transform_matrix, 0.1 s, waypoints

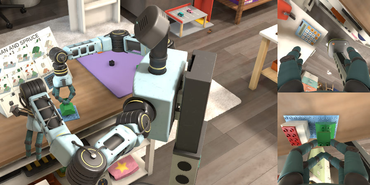R 492 -90 102, -15 20 -97, -80 -60 0, 24, tips 18 -20 130, 19 21 131, -19 5 126, -19 -5 126. L 369 324 286, 0 0 -100, 0 -100 0, 112, tips 19 66 131, 19 -66 131, -19 -66 131, -19 66 131. Base. Camera -160 1094 1231, 19 -75 -63, -96 -27 3
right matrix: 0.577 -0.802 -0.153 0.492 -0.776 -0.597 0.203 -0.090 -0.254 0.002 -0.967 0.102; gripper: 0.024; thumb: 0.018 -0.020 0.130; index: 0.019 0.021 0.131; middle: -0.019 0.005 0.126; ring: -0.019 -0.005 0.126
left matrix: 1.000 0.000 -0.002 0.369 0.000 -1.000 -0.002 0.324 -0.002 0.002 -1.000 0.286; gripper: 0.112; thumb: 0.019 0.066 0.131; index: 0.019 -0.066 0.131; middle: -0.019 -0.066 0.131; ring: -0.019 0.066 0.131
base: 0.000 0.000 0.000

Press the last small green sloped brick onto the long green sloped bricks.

right matrix: 0.588 -0.789 -0.180 0.493 -0.763 -0.615 0.201 -0.101 -0.269 0.019 -0.963 0.089; gripper: 0.010; thumb: 0.018 0.009 0.117; index: 0.020 -0.025 0.099; middle: -0.019 -0.022 0.106; ring: -0.019 0.022 0.106
left matrix: 1.000 0.000 -0.001 0.369 0.000 -1.000 -0.001 0.324 -0.001 0.001 -1.000 0.287
